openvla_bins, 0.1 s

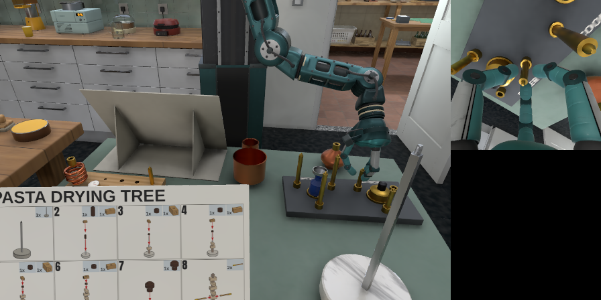R 376 62 807, 1 89 45, -4 -45 89, 23, tips 0 -21 152, 17 10 151, -17 10 151. Base. Camera 550, -1 -86 -51

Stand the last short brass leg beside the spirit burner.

128 126 127 128 128 128 48 128 128 128 128 128 128 128 128 128 128 128 128
